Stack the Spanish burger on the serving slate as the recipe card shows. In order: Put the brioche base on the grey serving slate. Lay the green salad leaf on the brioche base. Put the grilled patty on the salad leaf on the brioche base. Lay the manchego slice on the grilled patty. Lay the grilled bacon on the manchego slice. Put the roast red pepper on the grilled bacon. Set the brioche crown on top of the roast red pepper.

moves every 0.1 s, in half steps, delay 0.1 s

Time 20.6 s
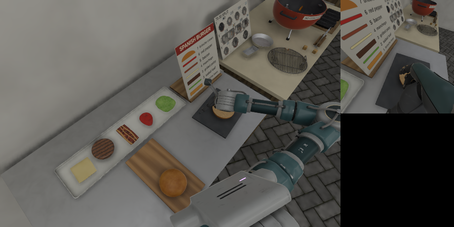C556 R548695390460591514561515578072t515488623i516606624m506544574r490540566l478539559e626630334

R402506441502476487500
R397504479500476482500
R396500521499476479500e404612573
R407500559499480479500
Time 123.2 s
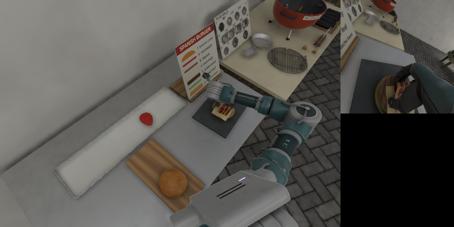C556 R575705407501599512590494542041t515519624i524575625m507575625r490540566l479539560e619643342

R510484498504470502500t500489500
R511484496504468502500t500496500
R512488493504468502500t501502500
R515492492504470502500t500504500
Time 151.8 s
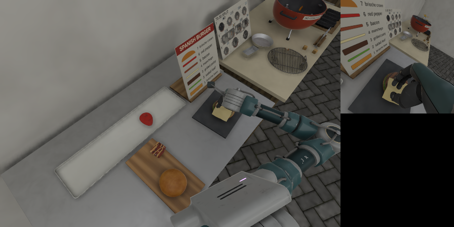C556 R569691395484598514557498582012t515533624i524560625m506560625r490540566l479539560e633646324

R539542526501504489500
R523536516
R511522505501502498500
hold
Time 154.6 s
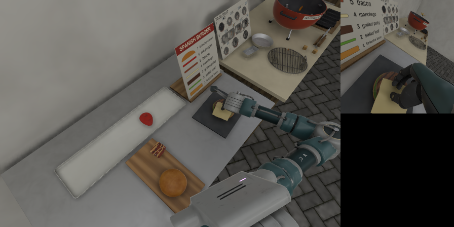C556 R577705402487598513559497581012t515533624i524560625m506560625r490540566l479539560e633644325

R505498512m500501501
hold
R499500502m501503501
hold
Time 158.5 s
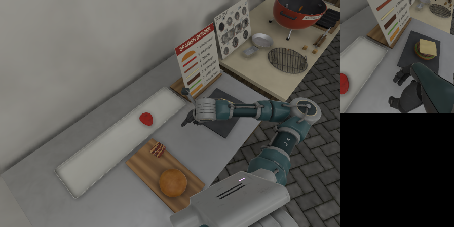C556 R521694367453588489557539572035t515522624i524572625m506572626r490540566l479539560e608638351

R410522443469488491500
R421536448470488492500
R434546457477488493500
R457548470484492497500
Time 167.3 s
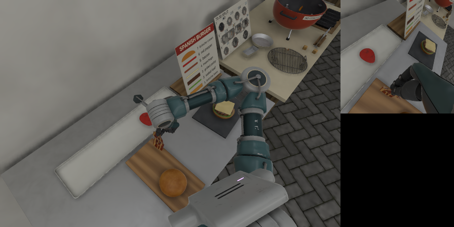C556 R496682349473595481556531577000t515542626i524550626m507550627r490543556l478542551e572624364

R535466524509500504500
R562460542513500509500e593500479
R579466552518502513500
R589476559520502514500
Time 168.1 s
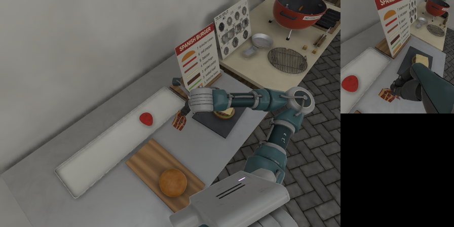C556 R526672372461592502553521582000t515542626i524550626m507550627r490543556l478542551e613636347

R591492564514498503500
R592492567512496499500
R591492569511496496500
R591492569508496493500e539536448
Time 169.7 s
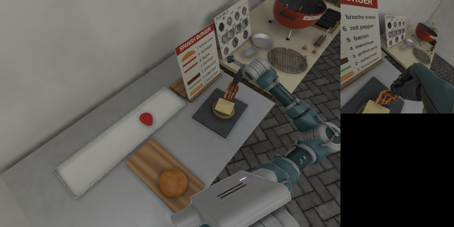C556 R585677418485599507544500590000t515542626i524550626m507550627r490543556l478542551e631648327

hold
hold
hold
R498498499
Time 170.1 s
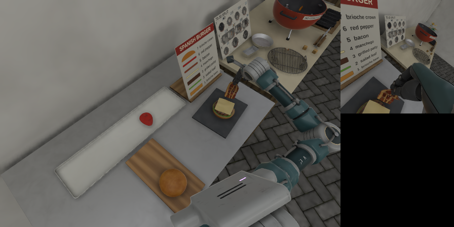C556 R585677418485599508544500590000t515542626i524550626m507550627r490543556l478542551e631648327

hold
hold
hold
hold
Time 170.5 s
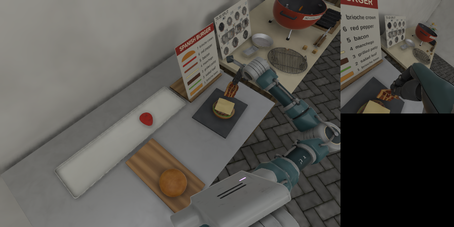C556 R585677418485599508544500590000t515542626i524550626m507550627r490543556l478542551e631648327

hold
hold
R502512501
R503528504
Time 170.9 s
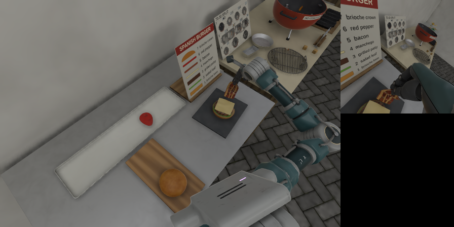C556 R585678418485599508544500590000t515542626i524550626m507550627r490543556l478542551e631648327

R502538501503500499500e504510493
R495536491505500498500
R487524476508500497500
R483514463509500495500
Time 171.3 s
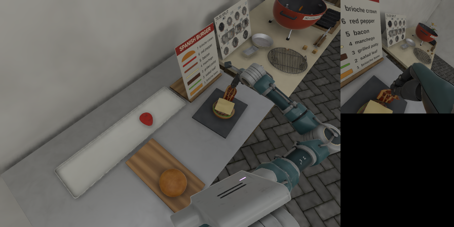C556 R584685417486598511544497590000t515542626i524550626m507550627r490543556l478542551e632649325

R481506457512500495500
R481506457512500495500
R481510457514500494500
R480516459515500492500
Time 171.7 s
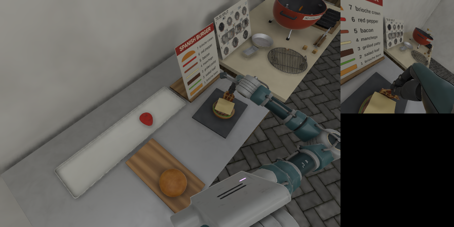C556 R581687409490598519544487589000t515542626i524550626m507550627r490543556l478542551e635650320

R481520462515500492500
R482524464515500492500
R484528465515500492500e507508486
R485532468515500492500
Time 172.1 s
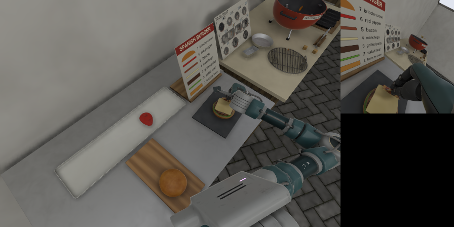C556 R577692402496595530543474587000t515542626i524550626m507550627r490543556l478542551e636651317

R485532471517498493500
R485534471515498492500
R488532474514500494500
R488528479512500495500
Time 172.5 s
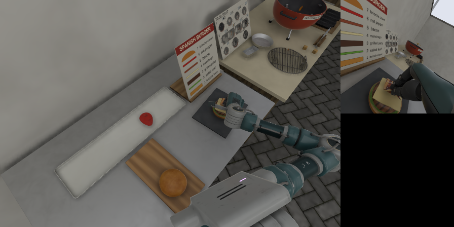C556 R575698397501591541541463583000t515542626i524550626m507549627r490543556l478542551e636651317

R494518486
R496506494503500499500
hold
hold
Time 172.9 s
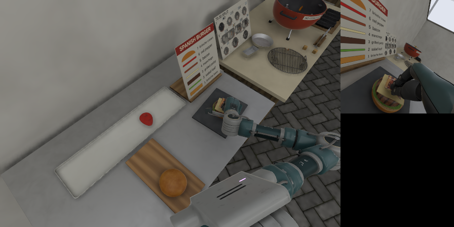C556 R574701396502590543540460582000t515542626i524550626m507549627r490543556l478542551e636650318

hold
hold
hold
R500500500
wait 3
R496502494t501513495i499495498m499494496r500500501l500500501
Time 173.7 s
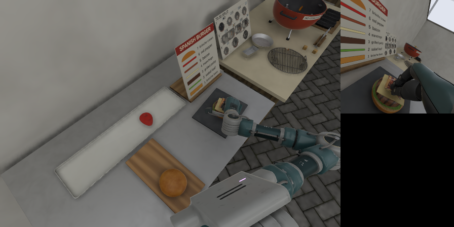C556 R574701396502590543540460582000t515542626i524550626m507549627r490543556l478542551e636650318

R492504489t500501498i501507501m500504498
R492504489t500487499i501515501m500516499r500498505l501499504
R494502490497500501500t500483499i500515500m500518500r500497508l501498505
R495502488495500502500t500482499i500517498m499518500
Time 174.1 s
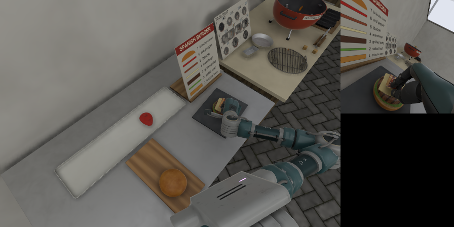C556 R573702395502590543540460582013t515533625i524560627m507562626r490541560l478541554e636650318

R494500486495500502500t500491500i499510499m500508500
R494498486496500503500t500497500i500505500r500500502l500500502
R494498486496500503500m500499500r500500502
R492498485495500502500l500500502
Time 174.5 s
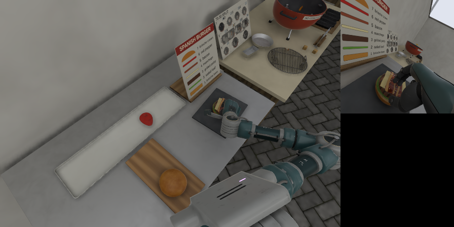C556 R572702392500592540541464584031t515524625i524569626m507570625r490540565l478540558e636650318

R492496485495500502500
R494488486493500505500
R496480489491500509500l501499501
R500466496488498514500e511518468
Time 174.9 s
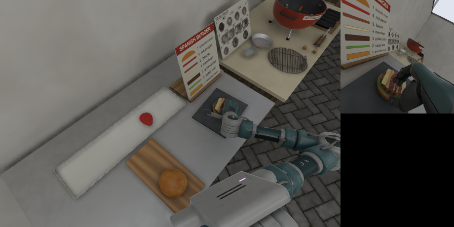C556 R571700389496594535542470585030t515524625i524569626m506569625r490540566l478540559e637650316

R504456502486496520500
R508450511483496525500
R514450518481496529500
R516454526483498530500
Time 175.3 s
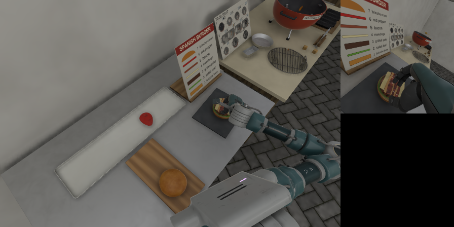C556 R572691391480595524544487589030t515524625i524569626m506569625r490540566l479539559e639654309

R516464526487498527500
R508478515494498517500
R502490505
R498498499
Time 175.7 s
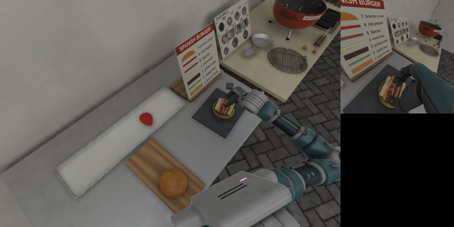C556 R574686395467593518544498590030t515524625i524569626m506569625r490540566l479539559e639656308

R498500499500502500500
hold
R499500497500500500500
hold
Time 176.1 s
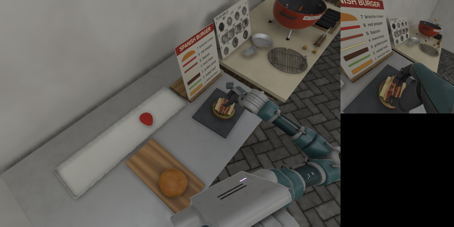C556 R574686395467593518544498590030t515524625i524569626m506569625r490540566l479539559e639655308

hold
R479484497499496502500t500498500i500502500m500502500
R458472495497492505500t500492500i500508500m500508500e492498525
R432472493495486511500t500487500i500513500m500513500e486498538
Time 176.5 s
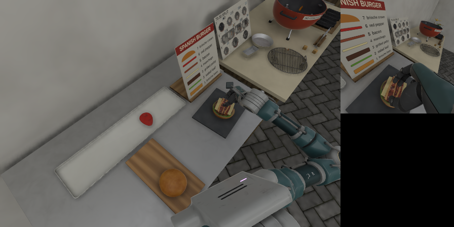C556 R570683394465592516542500591035t515522625i524572626m506571625r490540566l479539559e639655310

R413484491492480516500t500483500i500517500m500517500e484496541
R401496489491478518500t500482500i500518500m500518500
R396504489490478515500t500482500i500517500m500518500
R393508490488478510500t500482499i500514500m500518500
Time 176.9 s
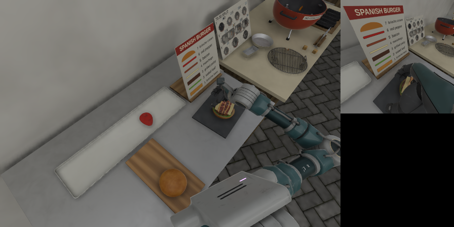C556 R550682392453588505528509596078t515501625i524593626m506593626r490540566l479539559e634652321

R393510490486478506500t500487498i500510499m500513499
R393512490484476501500i500507498
R393512490486476497500m500503500
R392510489486476493500
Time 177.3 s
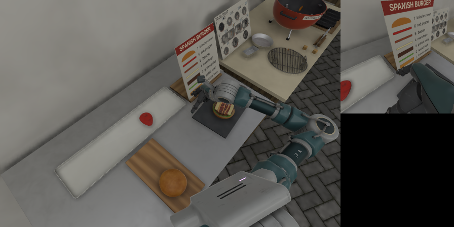C556 R528684390453587487511520597096t515488623i524601626m506606625r490540566l479539559e624643337

R392510489486474488500
R393510488486472484500
R396508489486472482500e395452569
R401508487490474480500e391452558
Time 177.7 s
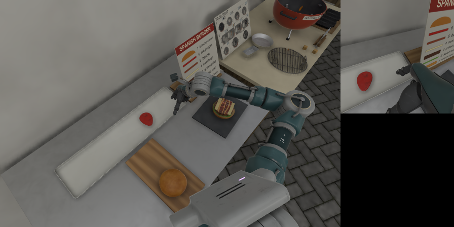C556 R507687388466589469495531595096t515488623i524601626m506607626r490540566l479539559e604634353

R408506488493474479500
R414512489492474476500
R419518489494476477500
R427530491495478478500
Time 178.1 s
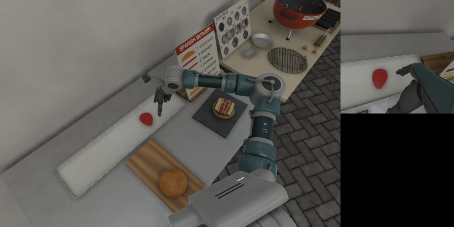C556 R489690386488591460484538591096t515488623i524601626m506607626r490540566l479539559e580627362

R438540490496480480500
R455542491497486488500
R474536494500492496500
R490520497501496498500
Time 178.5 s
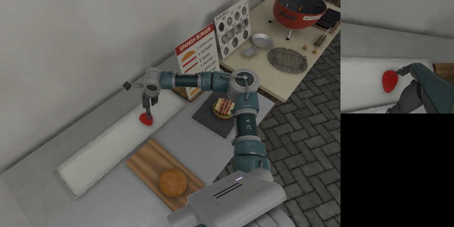C556 R480698385502590457478542588096t515488623i524601626m506607626r490540566l479539559e565628365

R496506498
hold
hold
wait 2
R500498496
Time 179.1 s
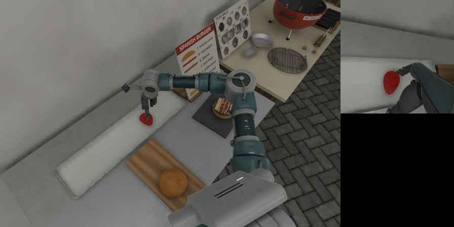C556 R479699385502590457478542588096t515488623i524601626m506607626r490540566l479539559e564629365

hold
R502498496
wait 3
R503514484
R505530471e506506501
R509540464e506508501
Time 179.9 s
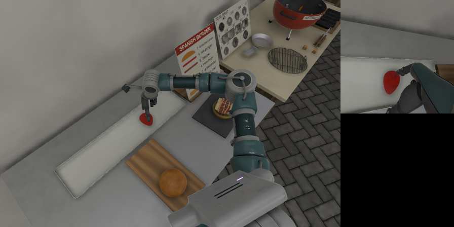C556 R480701383502590457478542588096t515488623i524601626m506607626r490540566l479539559e565629365

R509538464
R508532470
R504522478
R503510486
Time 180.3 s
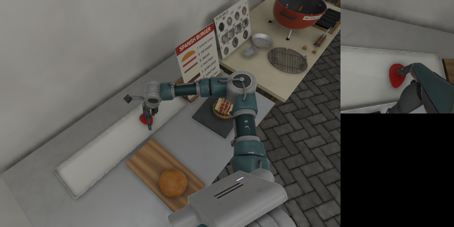C556 R481708377502590457478542588096t515488623i524601626m506607626r490540566l479539559e566631365

hold
R500502496
hold
hold
R491502487
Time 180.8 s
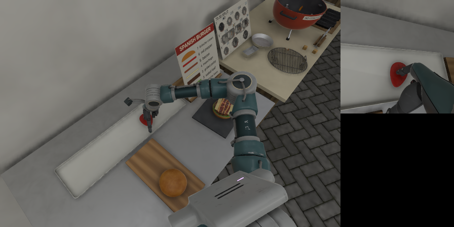C556 R481709377502591458478542588096t515488623i524601626m506606625r490540566l479539559e566631365

R482502473
R472502462
R466502455
R458502444m500501500e460498500
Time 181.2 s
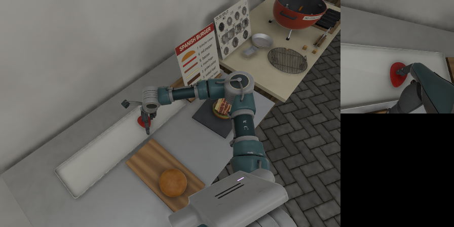C556 R477709372502591458478542588096t515488623i524601626m506606625r490540566l479539559e562631366

R451502436e445492498
R444502428
R440502422
R439502419
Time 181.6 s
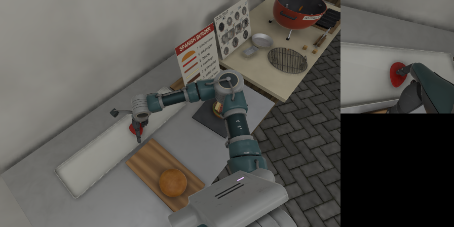C556 R467709359502591458478541588096t515488623i524601626m506606625r490540566l479539559e550630365

R439502419e428502487
R437502420m501500500e422500482
R437502420497500501500e424500478
R438502418e427502476
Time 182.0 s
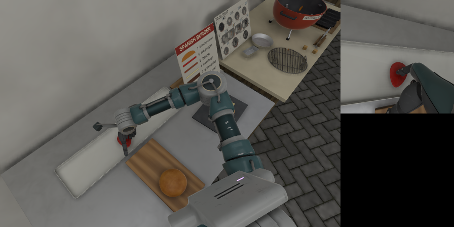C556 R454709344502591458478541588096t515488623i524601626m506606625r490540566l479539559e534629361

R439502419e423508471
R439502419m501501500e425508468
R437502420e425510463
R437502420m500502500e426512460
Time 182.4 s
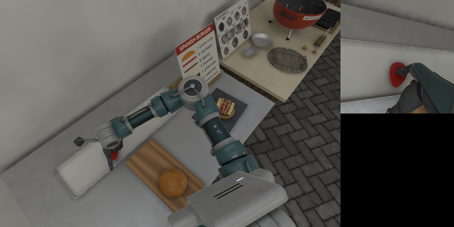C556 R442709329502591458478542588096t515488623i524601626m507606625r490540566l479539559e519630355

R438502421e425508452
R439502419
R439502419
R441502424
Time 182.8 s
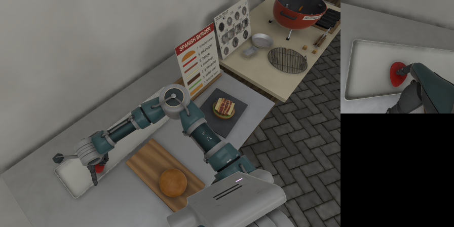C556 R429709313502591458478542588096t515488623i524601626m506607625r490540566l479539559e504631345

R447502432
R454502440e456538458
R463502448e464544465
R471504459e475546474
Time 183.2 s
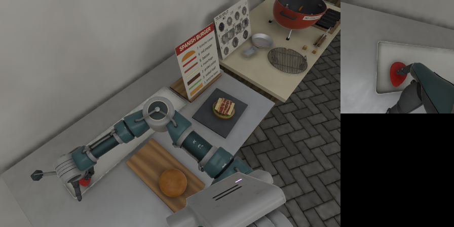C556 R418709301502591458478542588096t515488623i524601626m506607625r490540566l479539559e495637336

R477502469
R484492488506498496500
R488484507515494492500
R487484522522492486500m500499500
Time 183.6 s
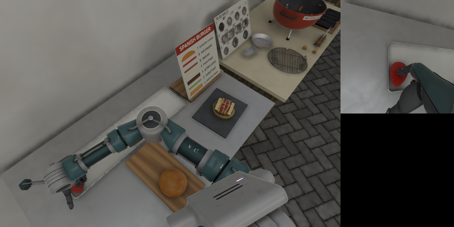C556 R414708297504592461478539589096t515488623i524601626m507607625r490540566l479539559e491639331

R488492530528492483500m500499500
R490500531530494484500
R490504524526494488500
R496504513515496492500
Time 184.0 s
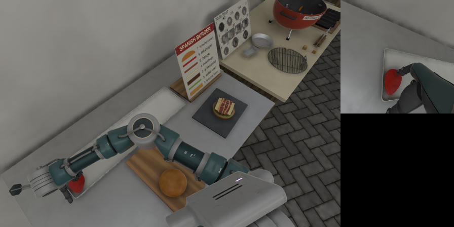C556 R412707304516596479476524594096t515488623i524601626m507607625r490540566l479539559e485637322

hold
hold
hold
hold
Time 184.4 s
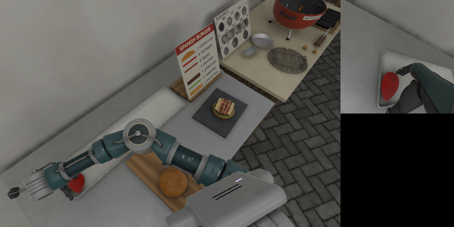C556 R411707305519597483476521595096t515488623i524601626m507607625r490540566l479539559e484637320

R503500499
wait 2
R502506505508500497500e495514491
R502516510514498494500e488528483
R501526507512498493500
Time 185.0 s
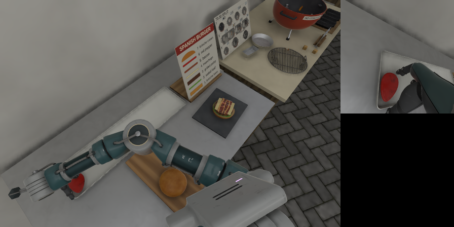C556 R412709307521597488476517596096t515488623i524601626m507607625r490540566l479539559e484640319

R503532504507498495500e492542485
R504530502504500497500e497542492
R504524500503500499500e498534495
R503512499e501520498
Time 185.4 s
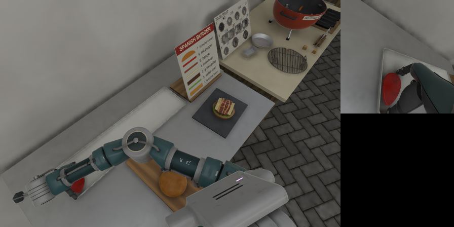C556 R412714307523597492476514596096t515488623i523601626m506606625r490540566l479539559e483647317

R503508499i500505498
Ri500506498
Ri501507498
Ri501507497
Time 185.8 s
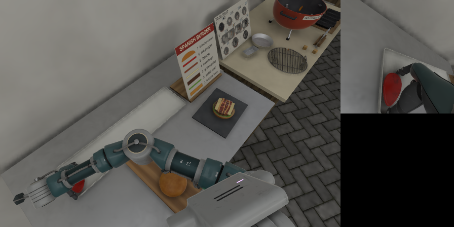C556 R412715307523597493475512596096t515488623i523604625m506607625r490540566l479539559e483648317

R502502501i501505498
R504498497i501503499e505510504
R507500486498500499500e504520502
R511500474502500501500i500498501e500524496
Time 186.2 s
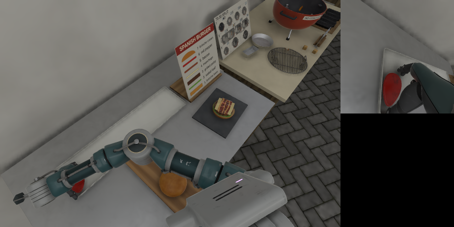C556 R412715307523597493475513596096t515488623i524610623m507607625r490540566l479539559e483649317

R513504464505500503500i500496502m500499501
R511504463508500502500
R506498478494500499500
R503490495478500494500
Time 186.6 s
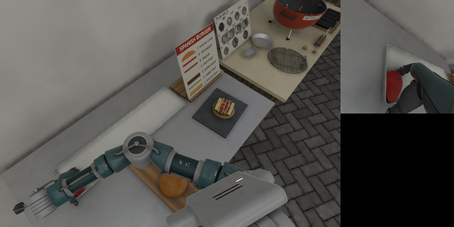C556 R413715301523597496475510596096t515488623i524608623m506607625r490540566l479539559e483651316

R501484507467500490500i499497501m500498500
R502484505464500491500i499496501
R502484505464500491500
R500484504466500492500i500496502
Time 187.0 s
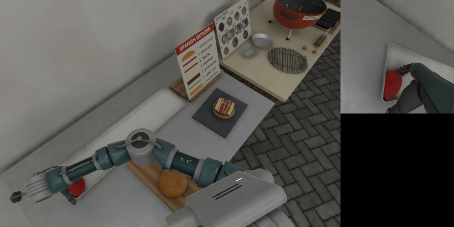C556 R413711302528592473477533591096t515488623i523608623m506606625r490540566l479539559e485652320

R499486506466500492500i500495502
R500486509465502494500
R502484510464504496500e507496512
R501482507464506500500i500496501e506486519
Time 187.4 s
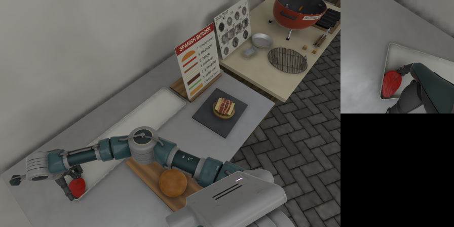C556 R413708303532582452480556581096t515488623i523606624m506606625r490540566l479539559e486652322

R502482505466508501500e508486520
R503482504470508503500m501500500
R504486500475510506500i501498501m500501500e518502527
R506490496480512508500i501499500e524502534
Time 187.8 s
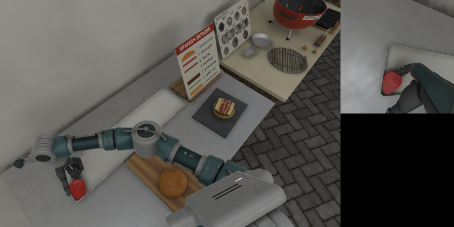C556 R413704303526570433483571568096t515488623i523605624m507606625r490540566l479539559e489650327

R506494496488510505500i501498500e515500523
Ri500497501
Ri500497501
Ri500495501
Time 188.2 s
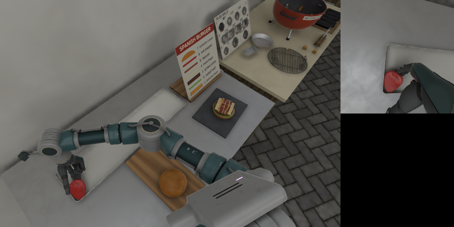C556 R413703303521567429484574565096t515488623i524604625m506607625r490540566l479539559e491650330

Ri500494501
R502502496t500505502i500491502m500495500
R503502495496502503500t500505501i500493501
R503504495496504503500t500504501
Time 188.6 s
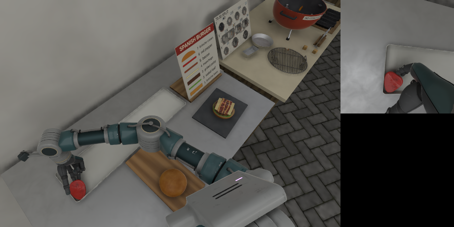C556 R413703303521567428484574565094t515491624i524597626m506603625r490540566l479539559e491650331

R504504497496504503500t500506501m500495500
R504502497498504504500t500506500i500498499m500495500
R502502496497506505500i500497499m500495500
R502502496t500503500i500497500m500495500
